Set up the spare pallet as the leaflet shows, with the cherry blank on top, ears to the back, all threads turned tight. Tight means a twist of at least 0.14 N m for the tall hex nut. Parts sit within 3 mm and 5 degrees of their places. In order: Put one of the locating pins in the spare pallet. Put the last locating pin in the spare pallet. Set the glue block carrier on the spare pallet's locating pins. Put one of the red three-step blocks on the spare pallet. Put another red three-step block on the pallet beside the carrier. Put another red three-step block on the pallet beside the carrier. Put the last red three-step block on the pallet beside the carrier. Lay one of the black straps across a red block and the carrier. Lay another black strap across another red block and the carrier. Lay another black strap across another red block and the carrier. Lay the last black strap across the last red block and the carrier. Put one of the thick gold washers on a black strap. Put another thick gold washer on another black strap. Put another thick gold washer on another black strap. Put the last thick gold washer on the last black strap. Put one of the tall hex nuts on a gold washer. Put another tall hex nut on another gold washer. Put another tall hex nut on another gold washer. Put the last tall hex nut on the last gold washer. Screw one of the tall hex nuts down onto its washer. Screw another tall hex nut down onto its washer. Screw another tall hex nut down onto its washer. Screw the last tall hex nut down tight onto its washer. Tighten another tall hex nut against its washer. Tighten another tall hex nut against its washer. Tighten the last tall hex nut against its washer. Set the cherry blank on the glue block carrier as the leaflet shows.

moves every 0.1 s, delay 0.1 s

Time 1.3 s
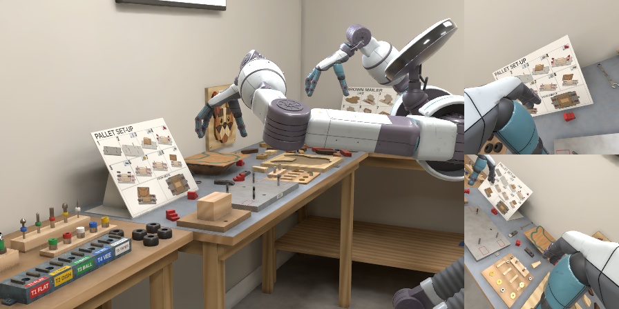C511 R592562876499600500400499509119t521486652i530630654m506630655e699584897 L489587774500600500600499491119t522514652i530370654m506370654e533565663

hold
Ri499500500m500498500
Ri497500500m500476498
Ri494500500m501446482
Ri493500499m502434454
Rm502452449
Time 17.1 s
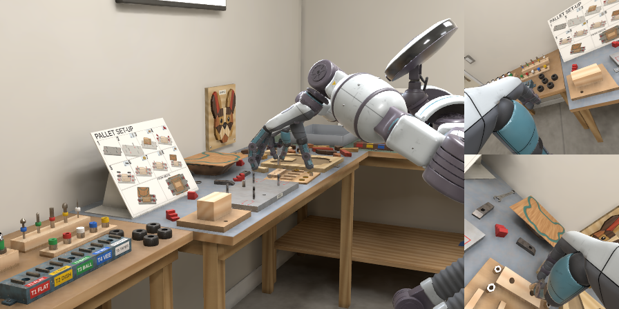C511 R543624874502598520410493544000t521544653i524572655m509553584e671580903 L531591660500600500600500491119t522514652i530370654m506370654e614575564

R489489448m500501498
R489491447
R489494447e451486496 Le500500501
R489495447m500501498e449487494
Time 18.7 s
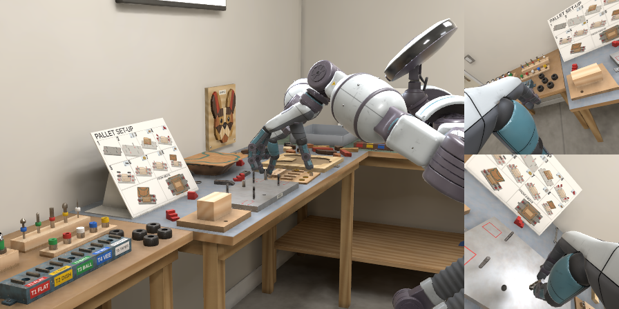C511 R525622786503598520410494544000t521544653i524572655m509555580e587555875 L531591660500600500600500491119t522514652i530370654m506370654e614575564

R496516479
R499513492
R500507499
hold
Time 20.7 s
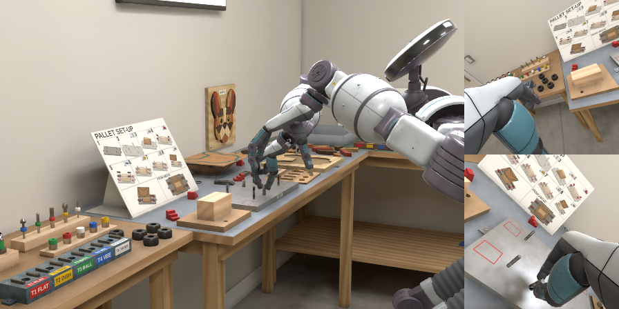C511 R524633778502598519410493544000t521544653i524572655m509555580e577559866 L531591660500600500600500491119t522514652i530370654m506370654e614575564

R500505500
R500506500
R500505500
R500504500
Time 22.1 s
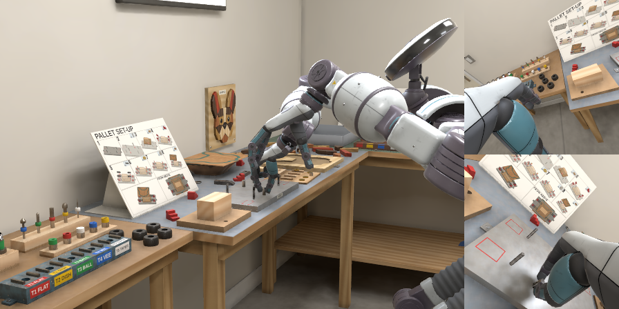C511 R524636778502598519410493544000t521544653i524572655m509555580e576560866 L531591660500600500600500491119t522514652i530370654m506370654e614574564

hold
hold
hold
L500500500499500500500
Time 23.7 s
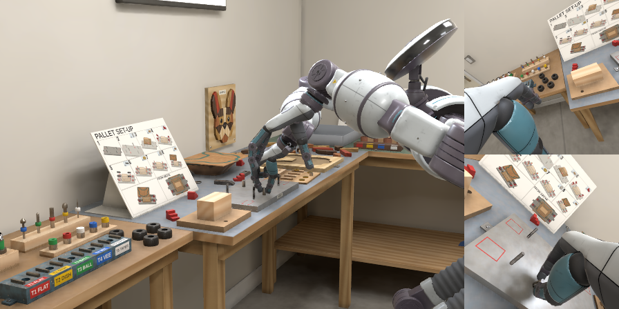C511 R524636778502598519410493544000t521544654i524572655m509555580e576561866 L531591660500600500600500491119t522514652i531371654m506370654e616569564

hold
Li501500500
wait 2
Rt501504499i500496499 L494500508t500497501i500506501m500503500
Rt500501500i500499500 L486500517t500494501i500509501m500507500
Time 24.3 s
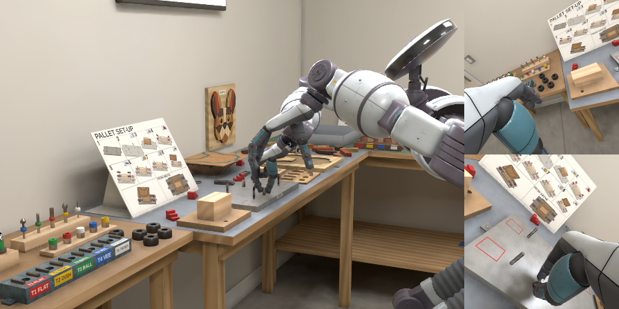C511 R524636778502598519410493544000t521544654i524572655m509555580e576561866 L531591660500600500600500491119t522514652i534371654m509370654e616569564

Rt500499500i500501500 L475501530500502500500t500491501i500511500m500510500
R499499501t500499500 L468501539500505500500t500490501i500510500m500510500
R500491501t500499500i500501500 L465502543500507500500t500490500i500510500m500510500
R500478501t500499500i500501500 L465503544500508501500t500489500i500510500m500511500
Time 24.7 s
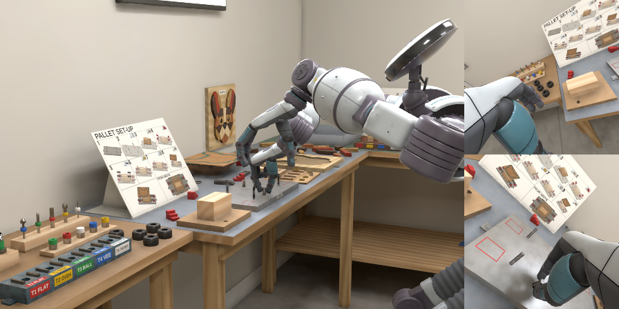C511 R524635778502598519410493544002t521542654i524573656m509555580e576561866 L521591673501600500599499486099t522503653i533385655m509381654e602566570

R501461502499498500500t500495500i499505500 L465504544501508501500t500490500i500505500m500511500e456491527
R503449505498496500500t500493499i499507499m500501504e519478513 L466506543501509501500t500491500i500505500m500505500e460493528
R506444511496494500500t500493499i499507499m500501505e531480523 L466508543500509501500t500496500i500504500m500505500e459495529
R510447519495491500500m500499508e541485530 L466512543500509501500t500497500e462499531
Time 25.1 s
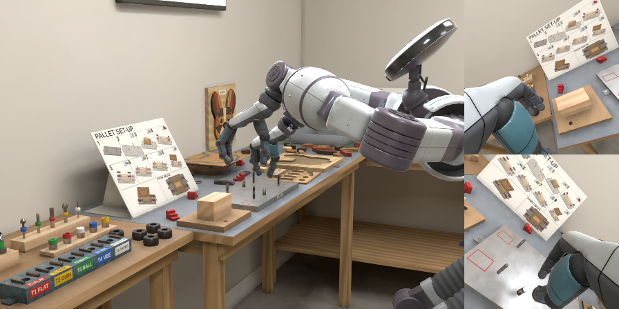C511 R525618780501598518409493540010t521537654i523578655m509556582e581554869 L506594690501600500597499475077t522491653i533394655m509392654e583562581

R514451528494490500500m500500505e552491537 L465515543500508501500t500499500i500501500m500502500e465502532
R517457536494490500500e560501541 L467520541501508501500t500495500i500502500m500503500e467505530
R520465542494490499500m499500503e567510543 L470527537501508501500t500499500i501500500m500501500
R523474547494489499500t501500500e574517541 L473534532500508501500t500498500i500502500m500502500
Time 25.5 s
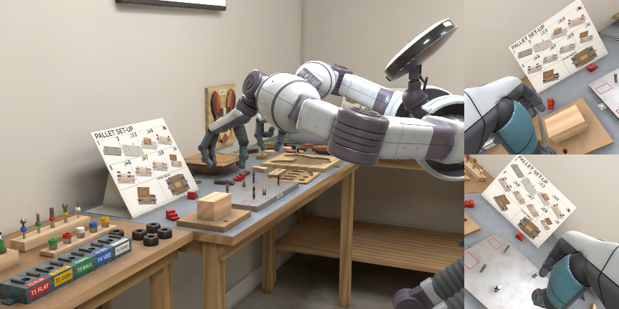C511 R530601789499599511405495529014t521534653i523582655m509556588e601550883 L494599706501600499594499465073t522488653i533396655m509395654e567562594

R524482550494489499500e577525537 L480539524500506501500t499501500i500499500m501500500
R525488552494490499500m500500502e576530530 L487540515501504501500
R524493549495492498500e569530523 L494532506i500499500
R522496544497494499500m500500502 L498520501t500501500
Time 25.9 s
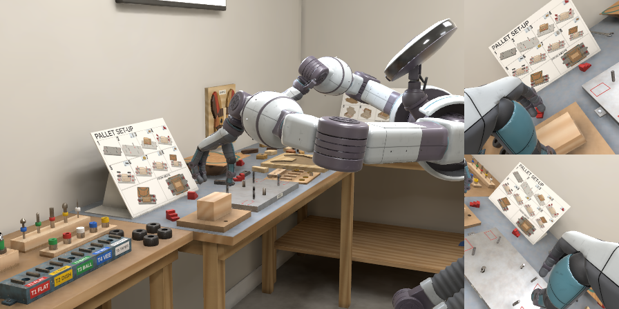C511 R541592812499600502401498513014t522534653i523582655m508555591e632559898 L484616717501600500590499456071t521487653i534396655m509396654e559568602

R516499532498497499500 L500510499
R510500520
R503500509
R500500502
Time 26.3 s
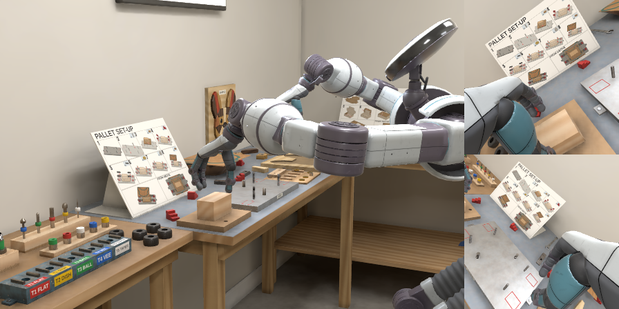C511 R547591824500600500400500509014t522534653i523582655m508555593e651568902 L484620717500600500590500456072t521488653i534396655m509396654e559571602

hold
hold
L501507500
L501515500
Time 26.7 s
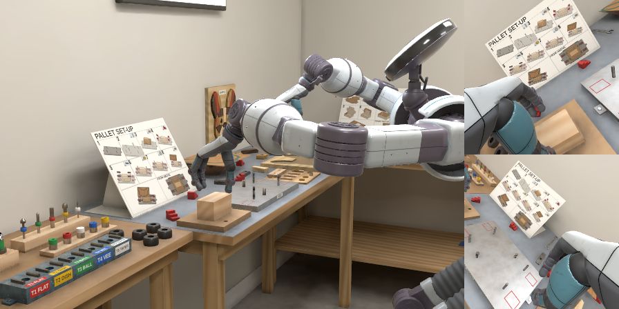C511 R547591824500600500400500509014t522534653i523582655m508555593e651568903 L484620717500600500590500456072t521488653i534396655m509396654e559571602

L500523500
L500525500
R500500500 L500522500
L500516500e500504500
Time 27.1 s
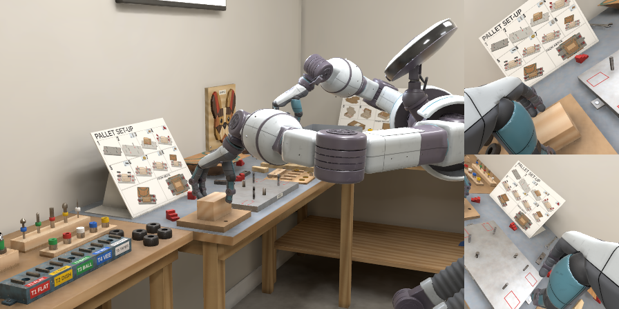C511 R546591824500600500400500509014t522534653i523582655m508555593e651568903 L485629717500600500590500456072t521488653i534396655m509396654e559575602

L500508500
hold
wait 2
Lt500497500i500503500m500504500
Lt500494500i500507500m500507500
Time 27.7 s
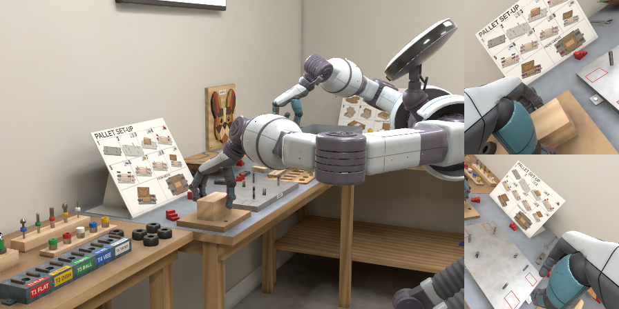C511 R547591824500600500400500509014t522534653i523582655m508555593e651568903 L485632717500600500590500456072t521488653i534396655m509396654e559576602

Lt500491500i500510500m500510500
Lt500489500i500511500m500511500
Lt500490500i500501500m499500500
Lt500496499i500502500m499502499
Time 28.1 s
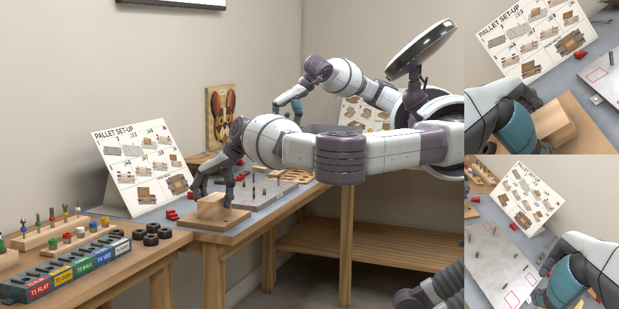C511 R547591824500600500400500509014t522534653i523582655m508555593e651568903 L484632717500600500590500456055t521480654i534404655m510405655e559576602

Lt502481496i499509498m499509497
Lt503469492i498518497m500518495
L499496500t503465491i498519496m500519494
L500491500t503463490i498521496m499521494
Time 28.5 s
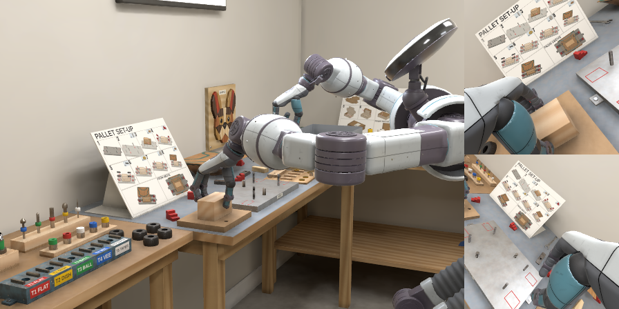C511 R547591824500600500400500509014t522534653i523582655m508555593e651568903 L485632717500600500590500456052t522478653i534405654m509405654e559576602

L500483500
L501473500t503462490
L501457500
L501447500e499475504
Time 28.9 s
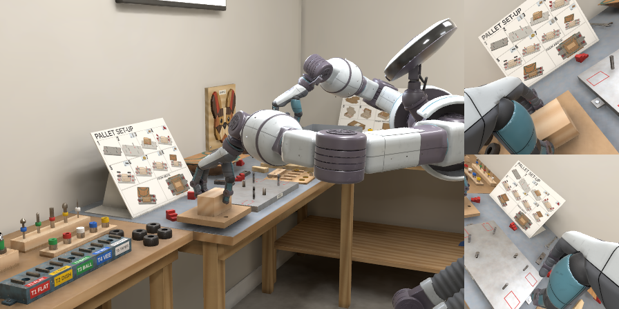C511 R546591824500600500400500509014t522534653i523582655m508555593e651568903 L484627717500600500590500456052t522478653i533406654m509407654e559574602

L500444501t503464490i499518496m500518495e500473503
L501451501t502465491i499518497m500517495e499479504
L501463501t502466492i499517497e499484504
L500477500t502467492
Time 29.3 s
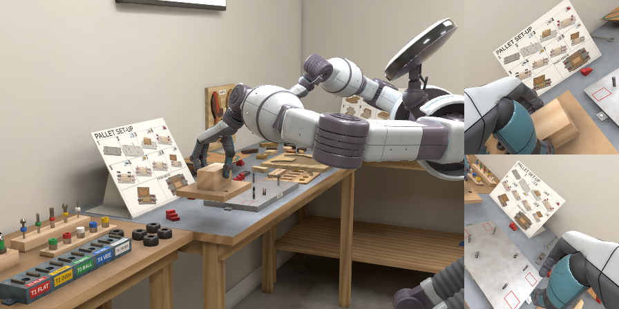C511 R546591824500600500400500509014t522534653i523582655m508555593e651567903 L484609717500600500590500456052t522478653i534406654m509406654e559565603

L500488500t502468492m499516496
Li498516497
Lt502469493
hold
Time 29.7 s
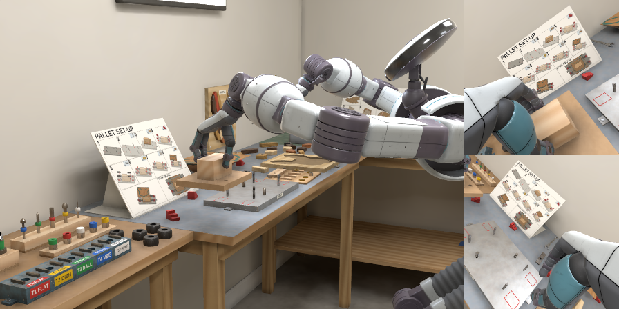C511 R546591824500600500400500509014t522534653i523582655m508555593e651568903 L485601717500600500590500456052t521478653i534406655m509406655e559563603

L500497500t502470493m499515496
B500498498
B499495493
B499491487
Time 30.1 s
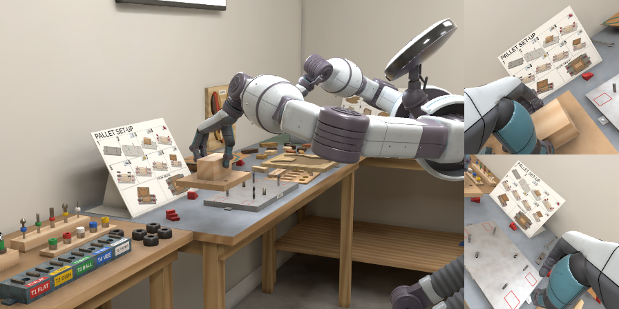C511 R547591824500600500400500509014t522534653i523582655m508555593e651568903 L484601717500600500590500456052t521479653i533406655m509406655e559563604

B498487482
B497482478
B496479473
B496476469
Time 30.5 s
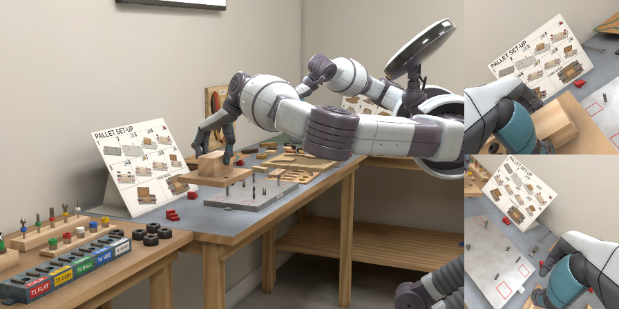C511 R552591835500600500401500514014t522534653i523582655m508555593e661567909 L485601731500600500588500452052t521479653i533406655m509406655e555563614

B496473464
B495470461
L501498501 B495468457
B494465454
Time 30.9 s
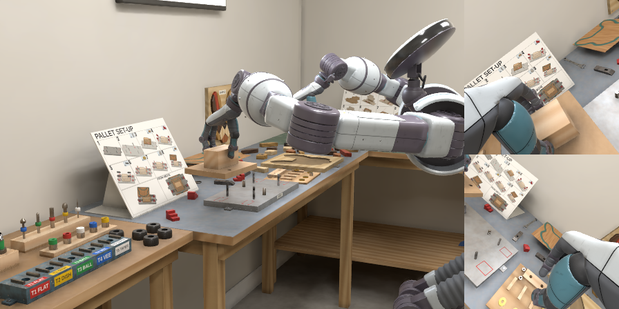C511 R567591858500600500403500524014t522534653i523582655m508555593e682567921 L489601761500600500582500443052t521478653i533406655m509406655e547563638

B493463452
B493462450
B493461448
B493460447
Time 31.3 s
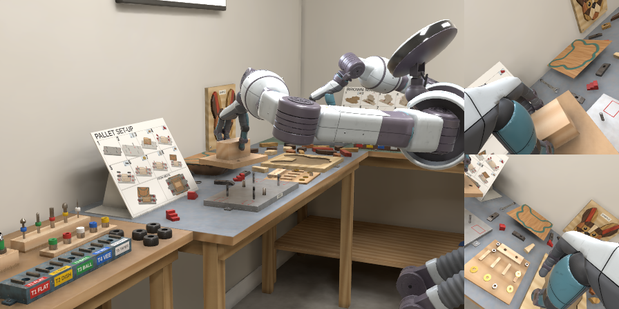C511 R590591887500600500407500537014t522534653i523582655m508555593e713568933 L500601802500600500574500433052t521478653i533406655m509406655e540563672

B493460447
B493460447
B492460447
B493461448
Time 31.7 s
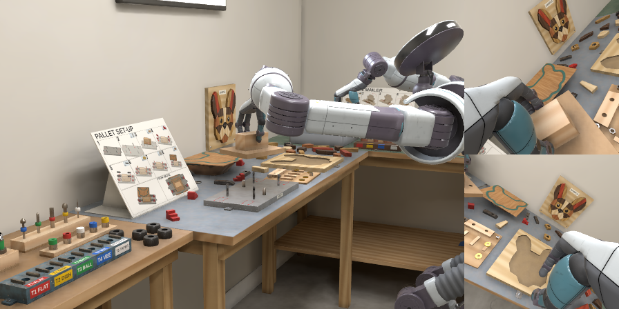C511 R620591916500600500414500551014t522534653i523582655m508555593e749568942 L519601845500600500563500422052t521478653i533406655m509406655e538563710

B493462450
B494464452
B494466455
B494468458
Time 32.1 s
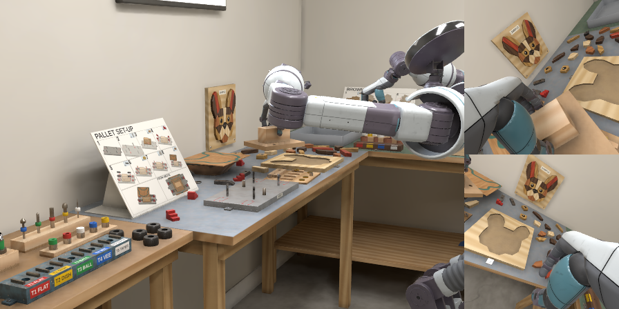C511 R653591938500600500422500563014t522534653i523582655m508555593e784568945 L542601883500600500551500414052t521478653i533406655m509406655e542563747

B495470461
Lt501470493 B496473465
B496476469
B497480473
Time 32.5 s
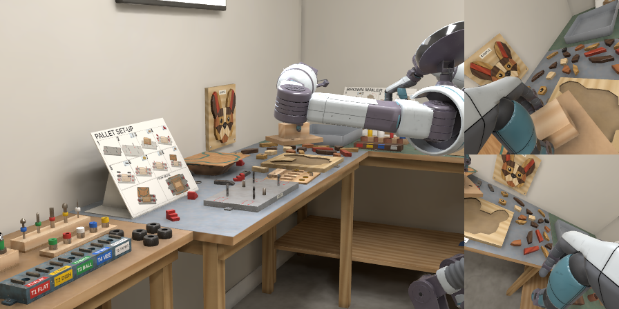C511 R681591952500600500430500571014t522534653i523582655m508555593e812568944 L565601910500600500540500408052t521478653i533406655m509406655e548563775

B497484478
B498487483
B499491488
B500495493
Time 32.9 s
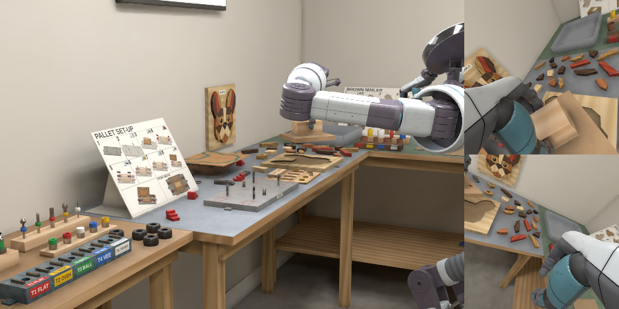C511 R698591958500600500435500576014t522534653i523582655m508555593e828568942 L579601924500600500534500406052t521478653i533406655m509406655e554563791

hold
hold
hold
hold
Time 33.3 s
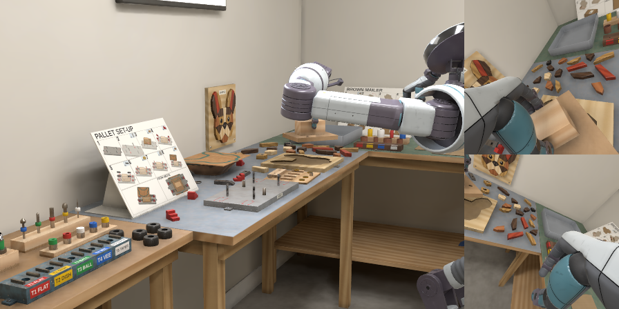C511 R701591959500600500436500577014t522534653i523582655m508555593e830568941 L581601927500600500533500406052t521478653i533406655m509406655e555563793

hold
L496498491
L490498480500499500500
L482497464500498500500
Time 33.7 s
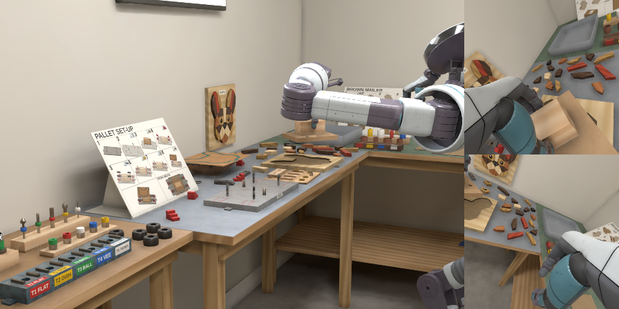C511 R701591959500600500436500577014t522534653i523582655m508555593e830568941 L581601926500600500533500406052t521478653i533406655m509406655e554563792

L478496454500497500500e499502454
L475497449500495500500e501503447
L475497449500493500500e503504447
L475498449499491500500e505505449
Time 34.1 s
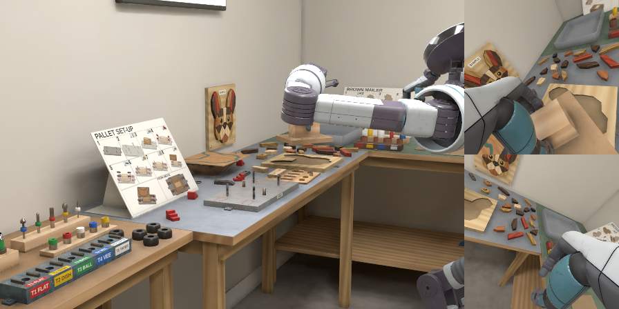C511 R701591959500600500436500577014t522534653i523582655m508555593e830568941 L572601909500600501537501407052t521478653i533406655m509406655e554565774

L475498449499489500500e508503450
L475498449499489500500
L475498449500489500500
L475498449500489500500
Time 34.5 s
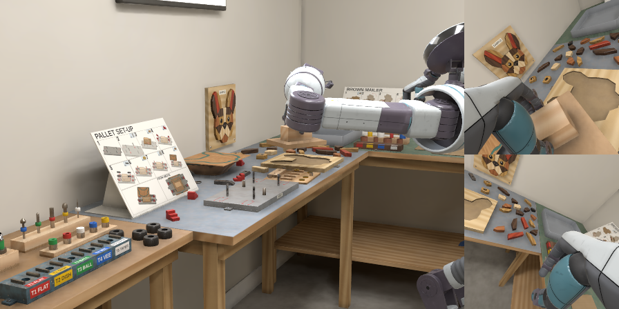C511 R701591959500600500436500577014t522534653i523582655m508555593e831568941 L562601888500600501550501413052t521478653i533406655m509406655e557567753

L475498449499489500500
L475498449499490500500
L475498449499490500500
L475499448499489500500
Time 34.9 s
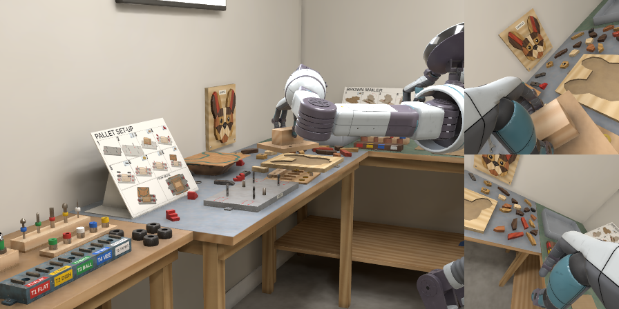C511 R701591959500600500436500577014t522534653i523582655m508555593e831568941 L551601866500600501563501422052t521478653i533406655m509406655e563571733

L476499449499489500500
L475499449500489500500
L475499449500489500500
L475500449499489500500
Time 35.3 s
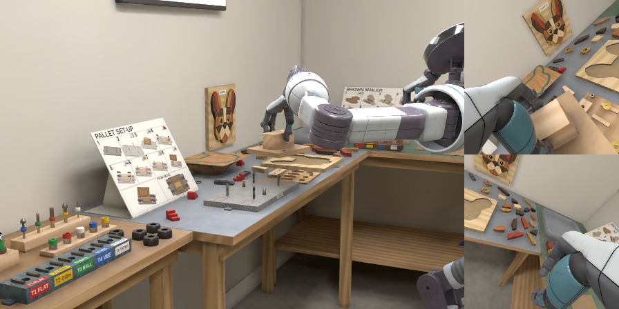C511 R701591959500600500436500577014t522534653i523582655m508555593e831568941 L541602845500600501574500433052t521478653i533406655m509406655e573575716

L475500449499490500500
Re500500501 L475500449499490500500e524510471
L476501449500490500500
L475501450500491501500
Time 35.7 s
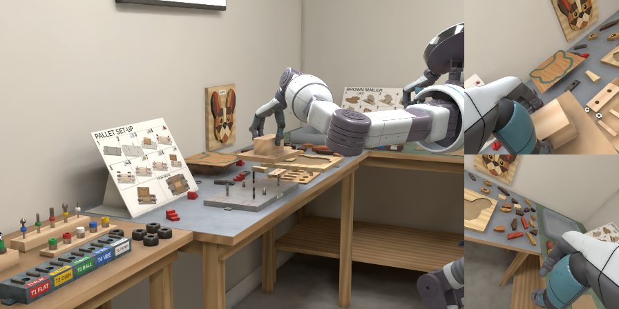C511 R701591959500600500436500577014t522534653i523582655m508555593e830568941 L531603824500600500583500445052t521478653i533406655m509406655e583578702

L475503450499492501500
L477504452499494500500e522507479
L480506457499496500500e520508482
L485511469e515507486
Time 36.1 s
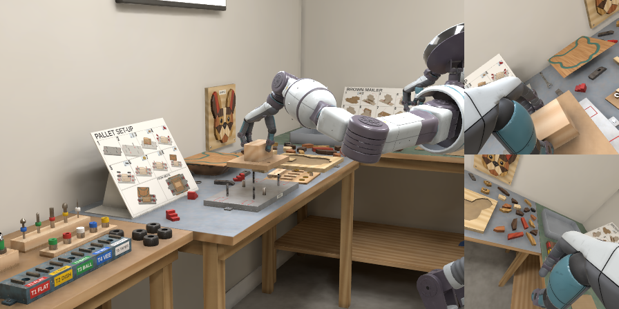C511 R701591959500600500436500577014t522534653i523582655m508555593e830568941 L520605803500600500589500455052t521478653i533406655m509406655e593581692

L491514481
L497515493
L500513498
L501507501
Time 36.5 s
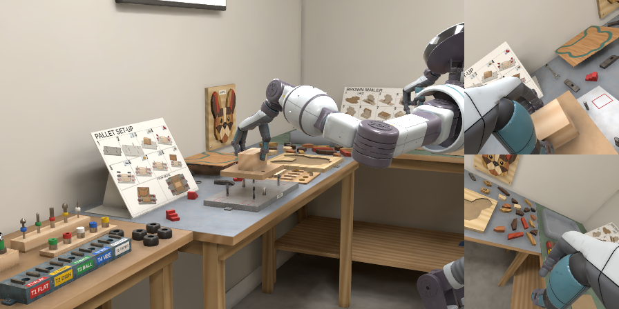C511 R701591959500600500436500577014t522534653i523582655m508555593e830567941 L516611794500600500590500456052t520478653i533406655m509406655e599583688

hold
hold
hold
hold
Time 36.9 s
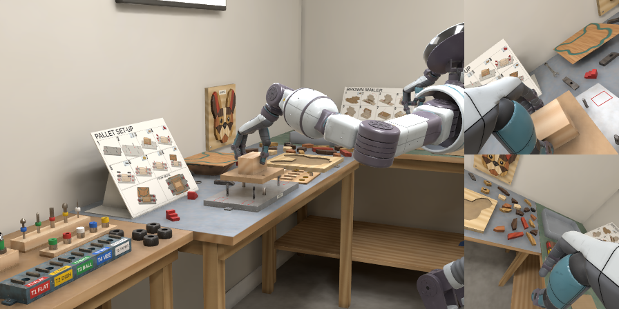C511 R701591959500600500436500577014t522534653i523582655m508555593e830567941 L516614794500600500590500456052t520478653i533406655m509406655e599582687

hold
L500496501
hold
L501497500
hold
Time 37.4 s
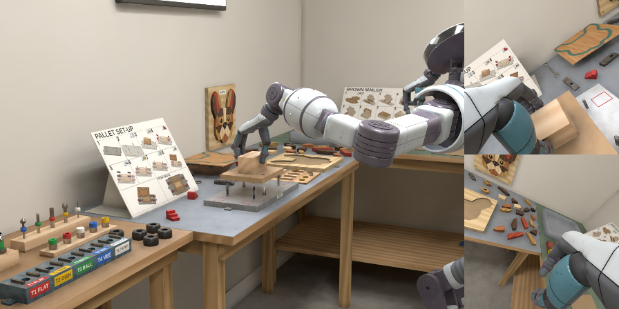C511 R701591959500600500436500577014t522534653i523582655m508555593e830567941 L516613794500600500590500456052t520478653i533406655m509406655e599582687

hold
L502503501
L503510502500499501500
L503512501
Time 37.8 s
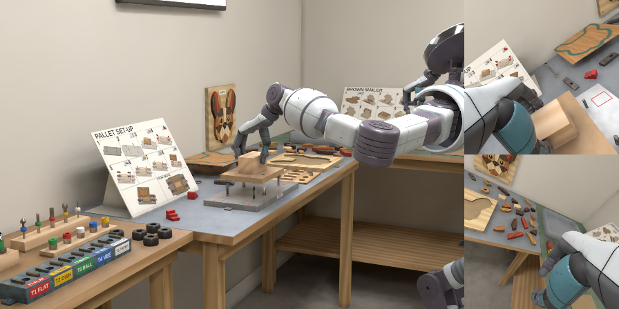C511 R701591959500600500436500577014t522534653i523582655m508555593e830567941 L516614794500600500590500456052t520478653i533406655m509406655e599582687

L503509501
L502504500
L501500500499500500500
hold
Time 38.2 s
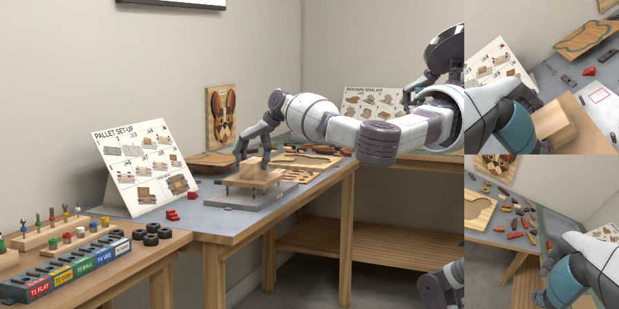C511 R701591959500600500436500577014t522534653i523582655m508555593e830567941 L517619795499600500590501457052t520478653i533406655m509406655e600582686

hold
Lm500516495
L501499500
L501500501
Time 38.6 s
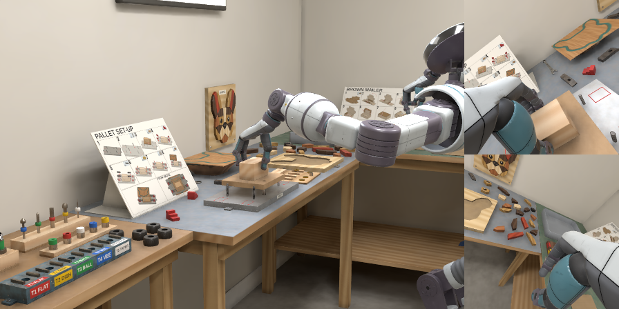C511 R701591959500600500436500577014t522534653i523582655m508555593e830567941 L517619795499600499590500457052t520478653i533406655m509406655e600582687

L501502501
L500502500
Re501500500 L500503500e502504499
L501503500
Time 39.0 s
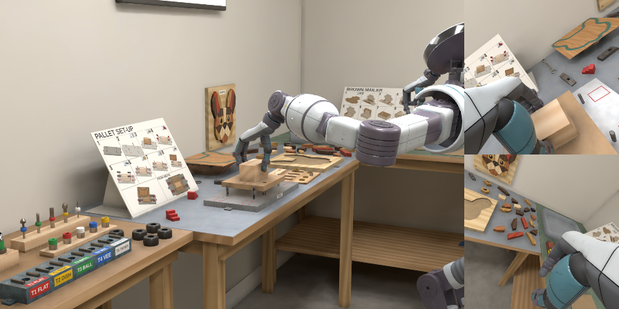C511 R701591959500600500436500577014t522534653i523582655m508555593e830567941 L517621795499600499590500457052t520478653i533406655m509406655e600582687

L501503500
L501503500
L500502500
L500502500
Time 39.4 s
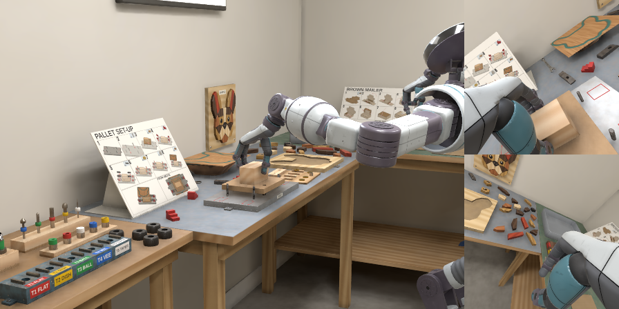C511 R701591959500600500436500577014t522534653i523582655m508555593e830567941 L517623795499600499590500457052t520478653i533406655m509406655e600583686

L500503500
L501503500
L501503500
L501502500
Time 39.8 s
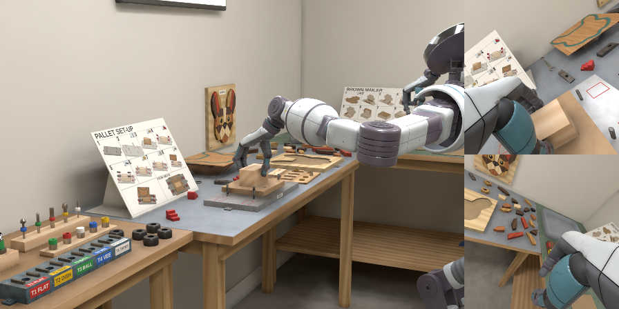C511 R701591959500600500436500577014t522534653i523582655m508555593e830567941 L517625795499600499590500457052t520478653i533406655m509406655e600583686

L501503500
L501502500
L500501500t503470493
hold
